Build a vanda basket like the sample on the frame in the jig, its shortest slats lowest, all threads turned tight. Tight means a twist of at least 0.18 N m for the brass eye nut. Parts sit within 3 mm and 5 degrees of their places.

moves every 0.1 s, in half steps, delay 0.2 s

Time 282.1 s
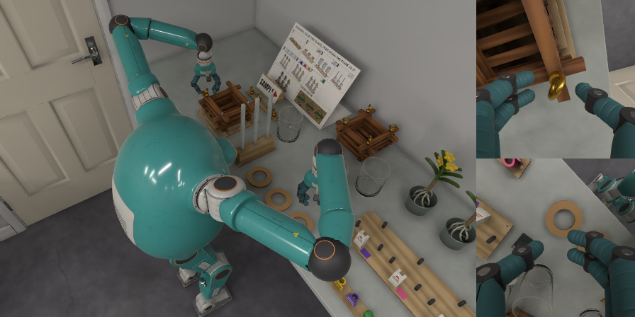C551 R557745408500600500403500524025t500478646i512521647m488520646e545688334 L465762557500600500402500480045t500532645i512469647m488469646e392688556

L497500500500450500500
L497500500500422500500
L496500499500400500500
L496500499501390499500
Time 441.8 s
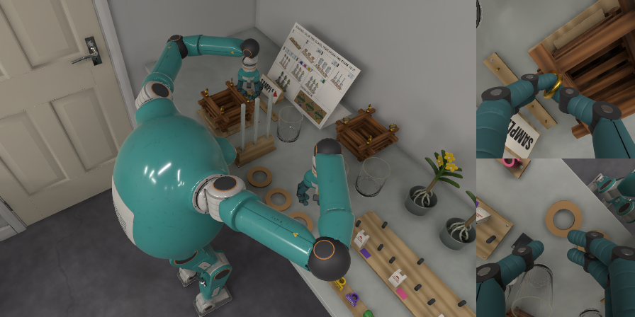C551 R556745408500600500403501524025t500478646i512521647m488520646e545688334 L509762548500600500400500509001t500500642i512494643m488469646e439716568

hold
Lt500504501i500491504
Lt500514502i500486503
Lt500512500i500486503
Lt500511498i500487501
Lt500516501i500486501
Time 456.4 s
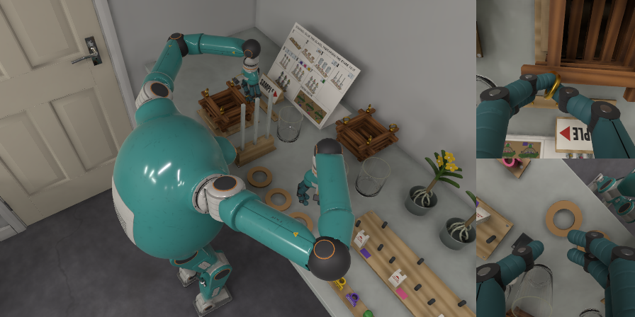C551 R556745408500600500403500524025t500478646i512521647m488520646e545688334 L510762547500600500446500584001t500500643i512493643m488469646e439714568

L503500494499520499500
L503500492500542500500
L503500492500570500500
L501500490499592499500
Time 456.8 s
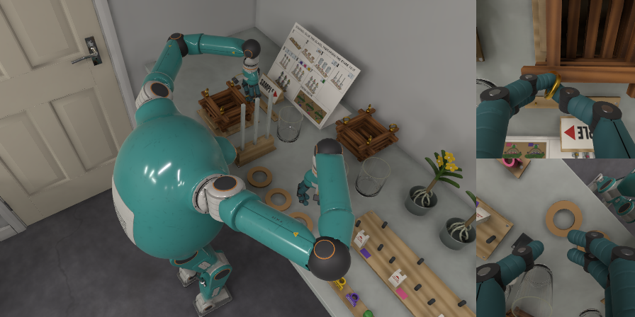C551 R556745408500600500403500524025t500478646i512521647m488520646e545688334 L510762547500600500459500591002t500500642i512493643m488469646e440714568

L499500490497600500500
L497500489499602501500
L496500490500602500500
L494500491500602500500
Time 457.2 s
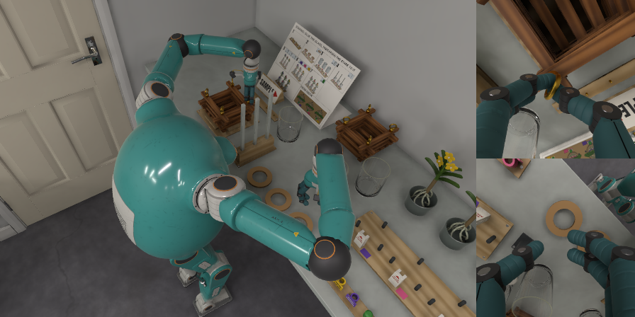C551 R557745408500600500403500524025t500478646i512521647m488520646e545688334 L511762546500600500528500596002t500500642i512493643m488469646e440715568

L493500493499602501500
L492500494499602501500
L492502497499600501500
L490502499500600500500
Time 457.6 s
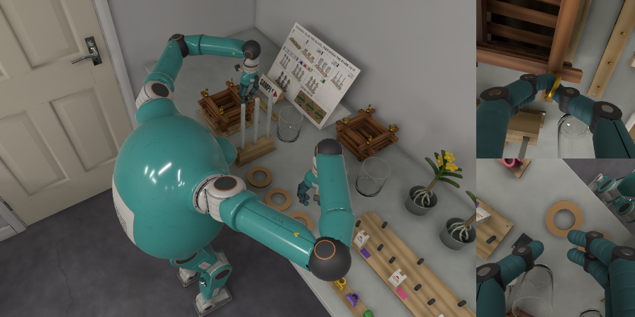C551 R557745408500600500403500524025t500478646i512521647m488520646e545688334 L510762545501600500586499551001t500500642i512493643m488469646e440715568

L490502501500602500500
L490502501500598503500
L491502503500580503500
L491502503501558501500
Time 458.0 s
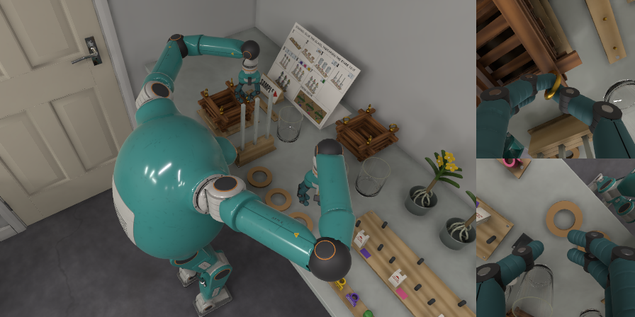C551 R557745408500600500403500524025t500478646i512521647m488520646e545688334 L510762545501600500598499480001t500500642i512493642m488469646e439716568

L493500504500532500500
hold
hold
L494500503501500501500t500505502i500492504
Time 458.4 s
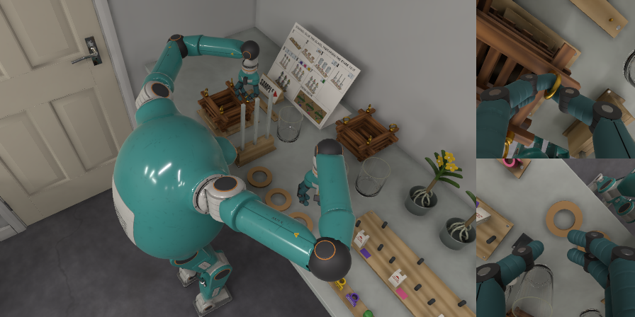C551 R557745408500600500403500524025t500478646i512521647m488520646e545688334 L509762545501600499589499454001t500500642i512493642m488469646e439716568

Lt500515502i500485504
Lt500513501
Lt500513500i500487502
Lt500517501i500487500
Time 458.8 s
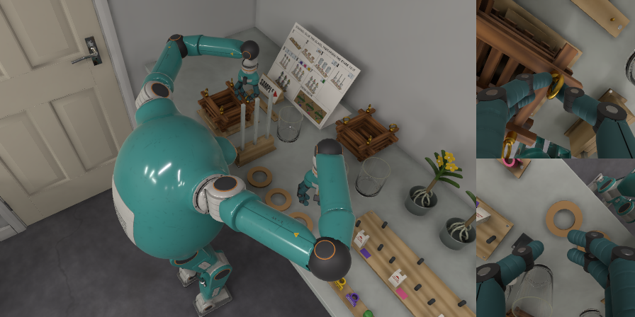C551 R556745408500600500403500523025t500478646i512521647m488520646e545688334 L508762545500600500589500454018t500511644i512482646m488469646e438716568

Lt500519502i500490500
Li500493500
hold
hold
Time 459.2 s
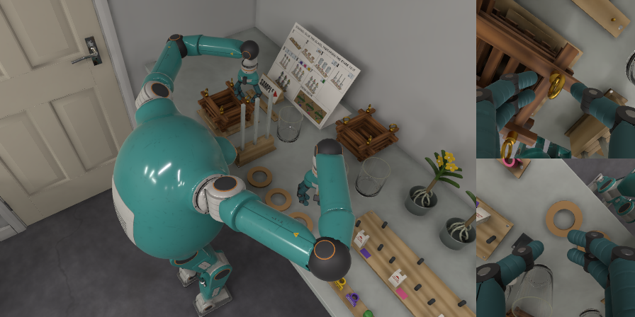C551 R557745408500600500403500524025t500478646i512521647m488520646e545688334 L509762545500600500589500454043t500530645i512470646m488469646e438716568

hold
hold
L500500503500478500500
L500500506500450500500
L499500507500422500500
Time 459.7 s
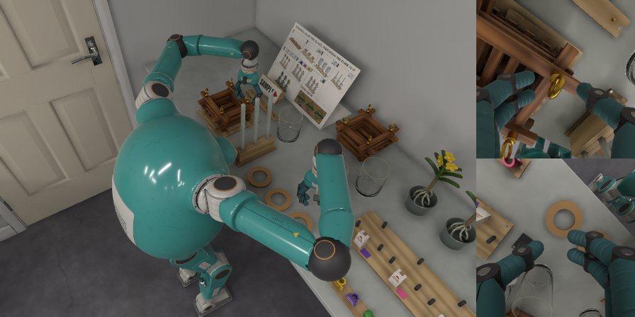C551 R556745408500600500403500524025t500478646i512521647m488520646e545688334 L509762545500600500592500460046t500532645i512469646m488469646e438716568

L497498506500402500500
L497498503501394501500
L497498503501392501500e496490501
L499498501500390500500
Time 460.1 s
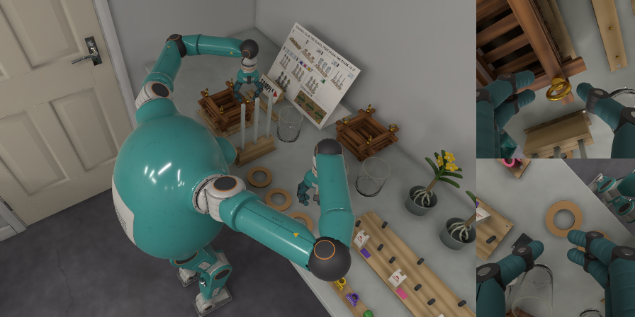C551 R556745408500600500403500524025t500478646i512521647m488520646e545688334 L508762546500600500597500526046t500532645i512469646m488469646e438715568

L499498501500394500500
L499500499500414500500
L499500499500438500500
L500500497500466500500
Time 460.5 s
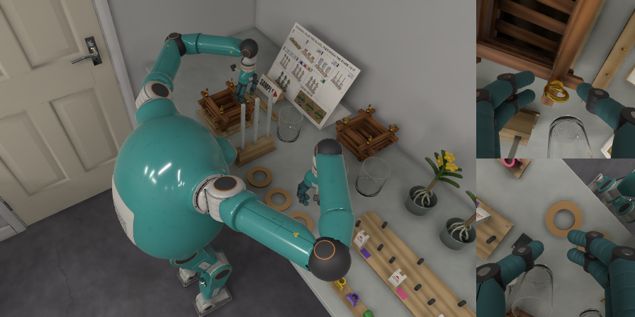C551 R556745408500600500403500524025t500478646i512521647m488520646e545688334 L508761547500600500553500585046t500532645i512469646m488469646e437714568

hold
L500500500
hold
Lt500491500m500509500
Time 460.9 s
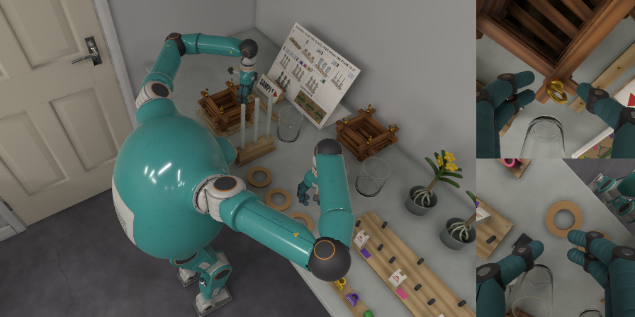C551 R556745408500600500403500524025t500478646i512521647m488520646e545688334 L508761546500600500540500592046t500532645i512469646m488469646e437714568

Lt500486501m500510501
Lt500486501m500510501
Lt500485499m500511500
Lt500487498m500512499
Lm500512498
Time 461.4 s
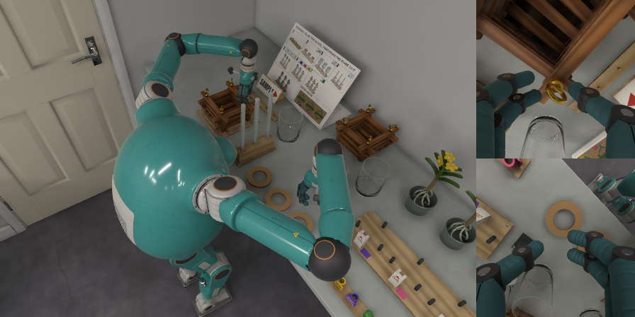C551 R556745408500600500403500524025t500478646i512521647m488520646e545688334 L508761546500600500540500592027t500519646i512469646m488479647e437714568

Lm500509498
Lt500497500
Lt500497500m500503500
Lt500497500
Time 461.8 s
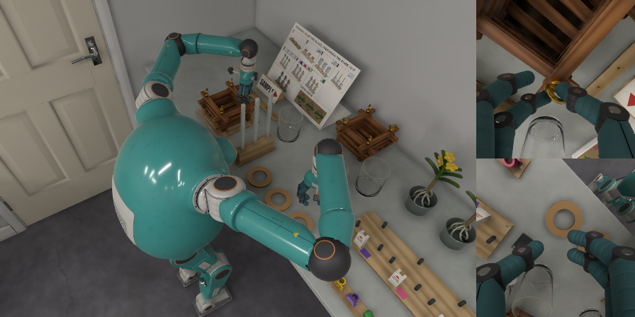C551 R556745408500600500403500524025t500478646i512521647m488520646e545688334 L508761546500600500540500592011t500508644i512469646m488492645e437714568

Lt500497500
hold
Lt500499499
Lt500501499
L501500499500504500500t500503499
L501500501500522500500t500504499
L501500501500546500500t500504500
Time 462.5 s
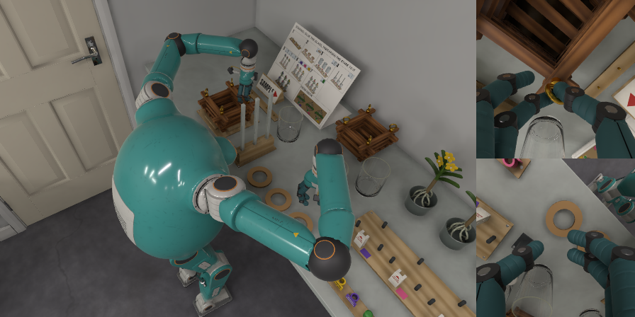C551 R556745408500600500403500524025t500478646i512521647m488520646e545688334 L508761546500600500541500591008t500507644i512469646m488494646e437714568

L503500503500576500500
L504500504500598500500t500500501
L504500504500606500500t500497502m500500499
L506500503500610500500t500494501
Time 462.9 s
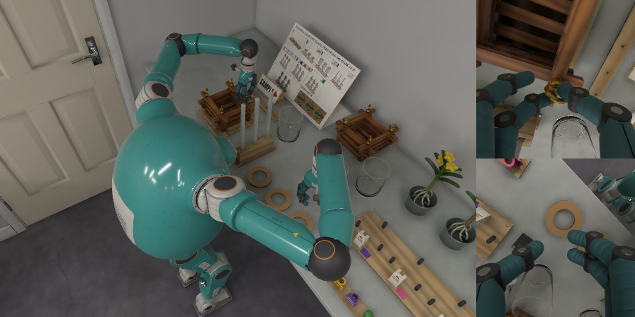C551 R556745408500600500403500524025t500478646i512521647m488520646e545688334 L508761547500600500581500559011t500510644i512469646m488494646e438715568

L506500500500610500500t500493501
L506500500500610500500
L504500499500610500500t500495498m500502499
L501500499500608500500
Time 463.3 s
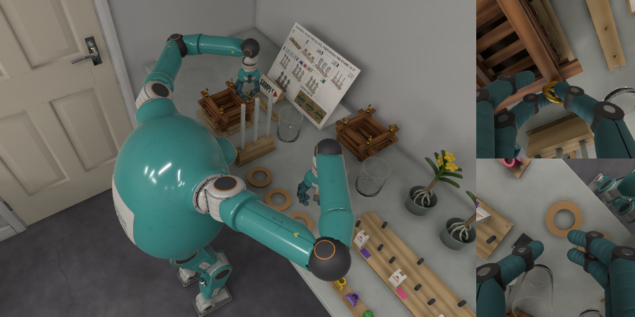C551 R557745408500600500403500524025t500478646i512521647m488520646e545688334 L510761547500600500596500471008t500506647i512469646m488492646e439715568

L501500499500588500500
L500500500500564500500t500502498m500502500
L499500501500534500500t500503496m500503500
L499500501500512500500t500504495
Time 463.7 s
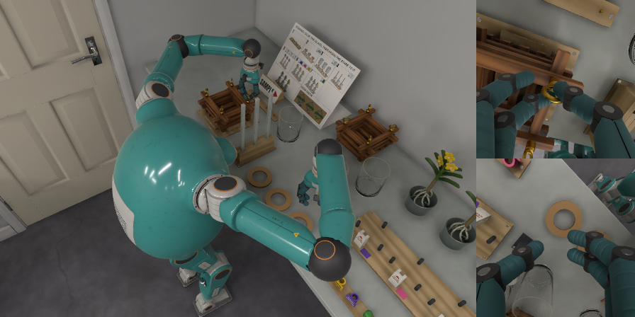C551 R557745408500600500403500524025t500478646i512521647m488520646e545688334 L510761547500600500567500426008t500507646i512469646m488493645e440716568

Lt500501495m500502501
Lt500498497m500499502
Lt500494499m500495503
hold
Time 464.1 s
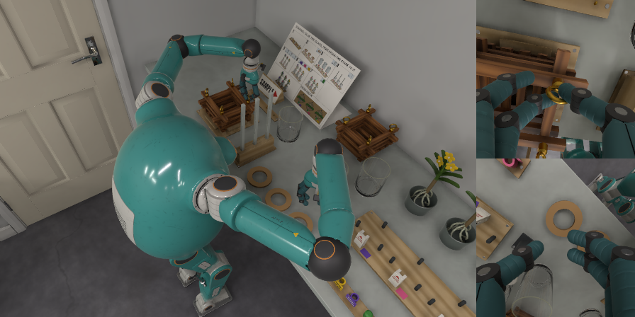C551 R556745408500600500403500524025t500478646i512521647m488520646e545688334 L510762547500600500563500423011t500512642i512469646m488497645e440716568

L501498499
L501498499
hold
hold
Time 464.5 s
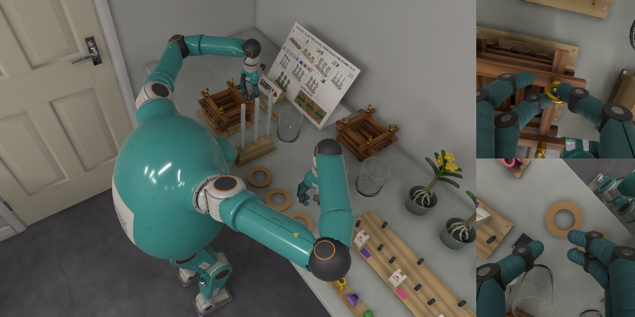C551 R557745408500600500403500524025t500478646i512521647m488520646e545688334 L510761547500600500564500423010t500509643i512469646m488495646e440716568

L501498501499520499500
L503498500499540499500
L501498499500546500500
L501498499500544500500
L501500499500530500500
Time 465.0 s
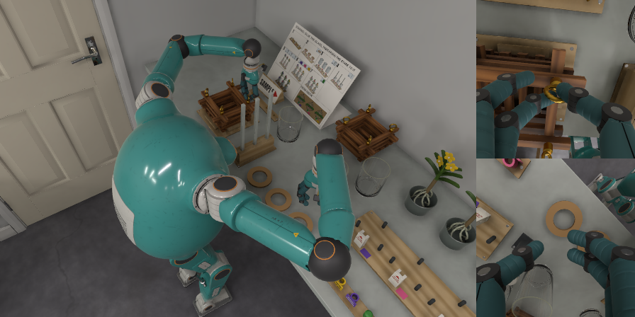C551 R556745408500600500403500524025t500478646i512521647m488520646e545688334 L511761547500600500549500413010t500509643i512469646m488495646e440716568

hold
Lm500499499
Lm500498499
L501498501499506499500m500497499
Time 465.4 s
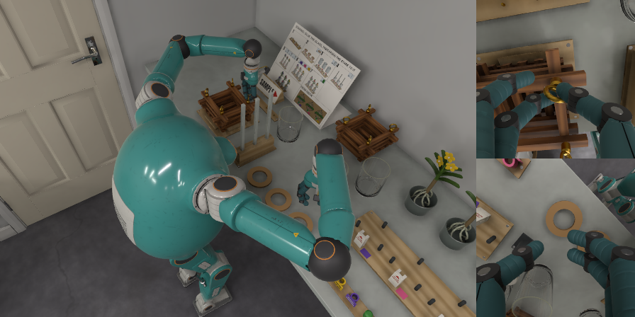C551 R556745408500600500403500524025t500478646i512521647m488520646e545688334 L511761546499600500534500406010t500509643i512469646m488495646e441716568

L500498500499522499500m500496500
L500498500499538499500m500494502
L500498500500546500500m500493503
L501498499500544500500
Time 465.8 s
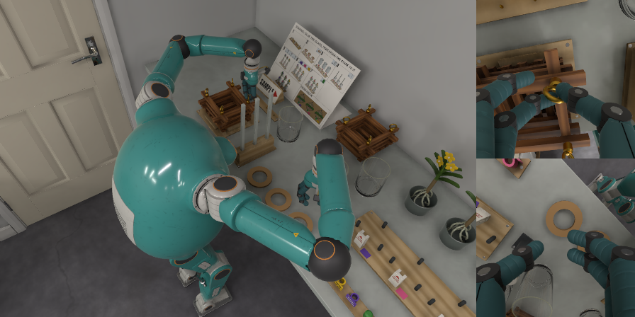C551 R556745408500600500403500524025t500478646i512521647m488520646e545688334 L511761546500600500525500403009t500508643i512469646m488494644e441716568

L500500500500530500500
L501500501
hold
hold
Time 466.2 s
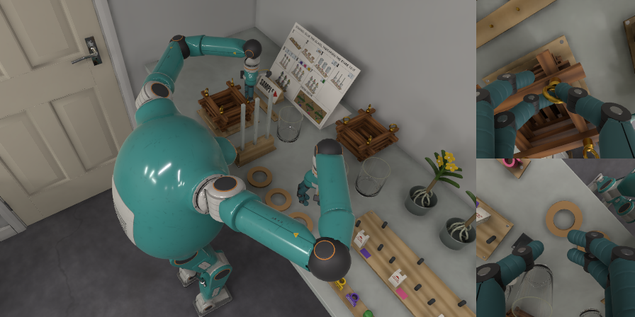C551 R556745408500600500403500524025t500478646i512521647m488520646e545688334 L511761546500600500501500400010t500508643i512469646m488494644e441716568

hold
L501498501499518499500
L500498500499532499500
L500498500500540500500
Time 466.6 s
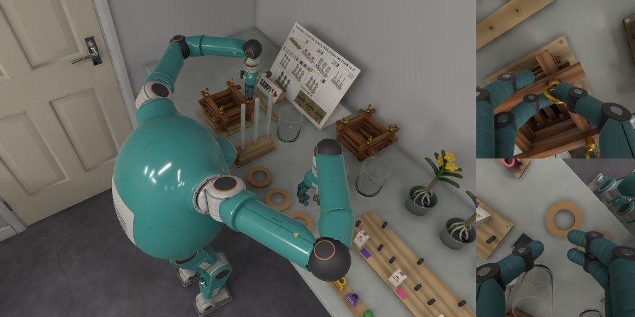C551 R556745408500600500403500524025t500478646i512521647m488520646e545688334 L511761546500600500499500400010t500508643i512469646m488493644e441716568

L501500501500538500500
L501500501500526500500m500501502
hold
Lm500502502
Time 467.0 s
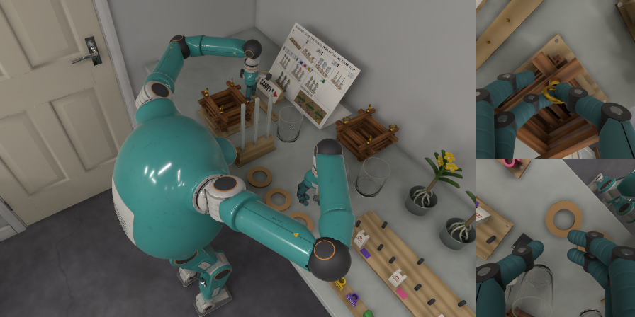C551 R556745408500600500403500524025t500478646i512521647m488520646e545688334 L511761546500600500476500403010t500508643i512469646m488494644e441716568

Lm500499503
Lm500495503
Lm500492503
hold
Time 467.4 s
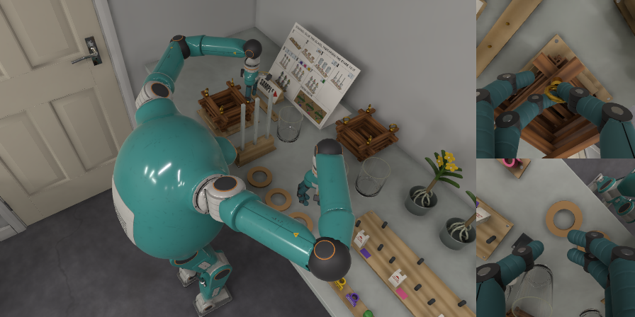C551 R557745408500600500403500524025t500478646i512521647m488520646e545688334 L511761546500600500474500403010t500510644i512469646m488498645e441716568

L500500500499500499500
L500500503499480499500
L499500504499460499500
L499500504499470499500m500496500
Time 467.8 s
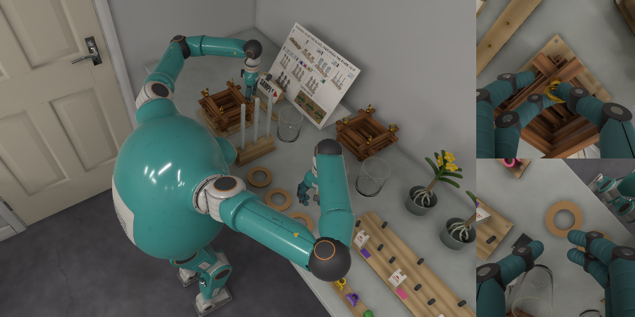C551 R556745408500600500403500524025t500478646i512521647m488520646e545688334 L511761546500600500481500402009t500509644i512469646m488497645e441716568

Lm500496499
L500500503500498500500t500496498m500497498
hold
hold
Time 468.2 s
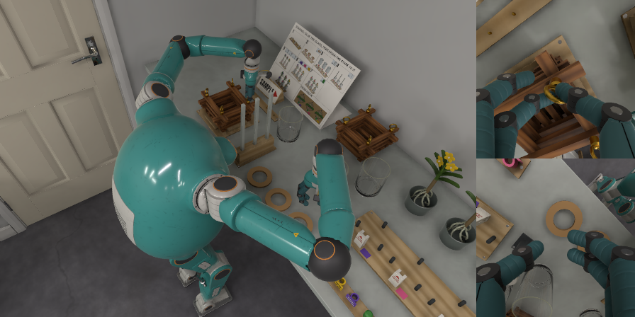C551 R556745408500600500403500524025t500478646i512521647m488520646e545688334 L511761546500600500494500400010t500508643i512469646m488493645e441717568

Lt500496499m500501501
hold
Lt500510500m500490499
L499498501t500512499m500492499
Lt500509496m500492498
Lt500510496m500492498
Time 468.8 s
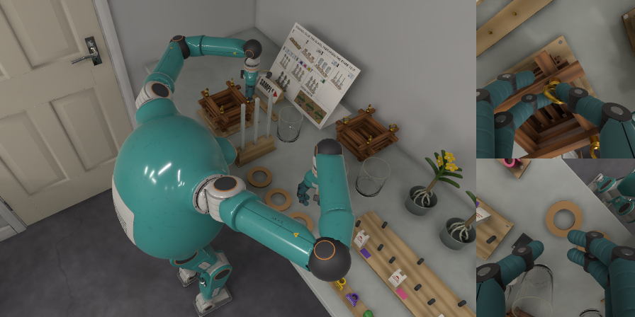C551 R557745408500600500403500524025t500478646i512521647m488520646e545688334 L511761546500600500495500400018t500514642i512469646m488487644e441716568

Lt500514499m500490499
Lt500513504m500486502
Lt500508505m500488503
Lt500503504m500493503
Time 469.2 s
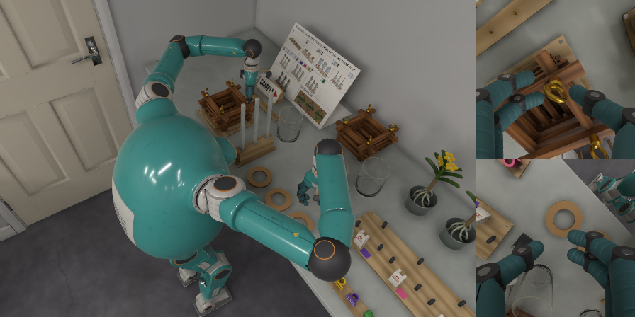C551 R556745408500600500403500524025t500478646i512521647m488520646e545688334 L511761546500600500495500400038t500528641i512469646m488476643e441716568

Lt500501503
Lm500499501
Lt500501501
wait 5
L499502501
hold
L500500500
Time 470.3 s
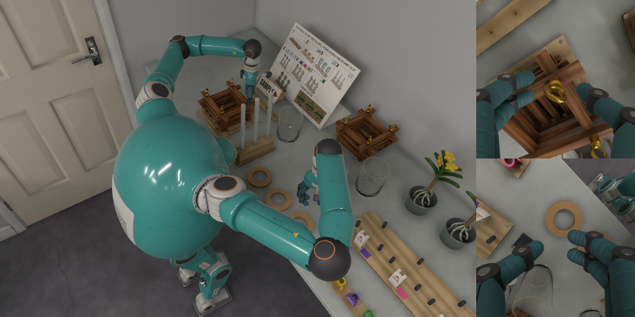C551 R556745408500600500403500524025t500478646i512521647m488520646e545688334 L511761546500600500495500400046t500532646i512469646m488469646e441716568

hold
L500498500
L500490500
L499476501
L497456506
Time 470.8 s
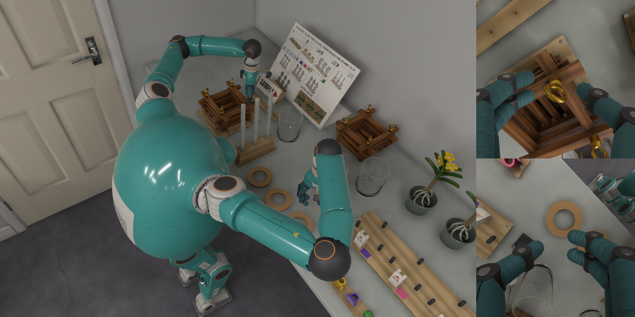C551 R556745408500600500403500524025t500478646i512521647m488520646e545688334 L511760546500600500495500400046t500532646i512469646m488469646e441716568

L491438514e490452501
L479428535e472438503
L467428552e459448501
L464436555e460462500
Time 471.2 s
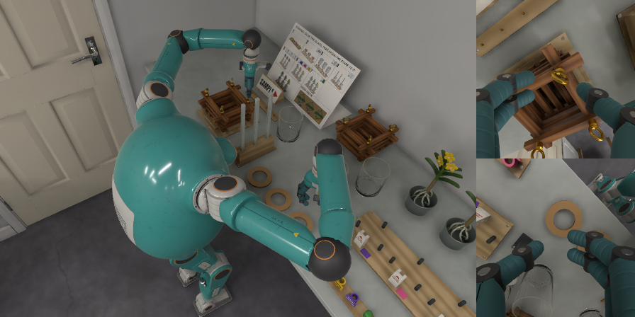C551 R557745408500600500403500524025t500478646i512521647m488520646e545688334 L508748550500600500495500400046t500532646i512469646m488469646e438707568

L471446548e466460497
L480464534e477470497
L489476520
L494490508500500500500
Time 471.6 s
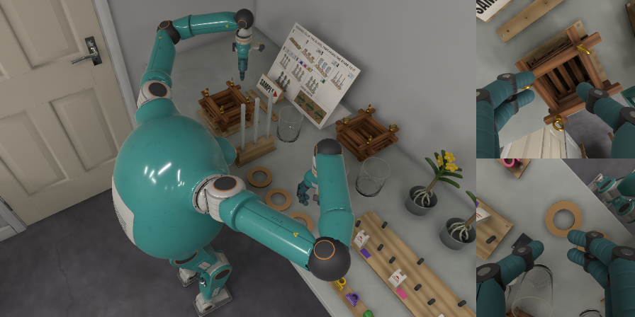C551 R556745408500600500403500524025t500478646i512521647m488520646e545688334 L502737560500600500495500400046t500532646i512469646m488469646e431699568

hold
hold
hold
hold
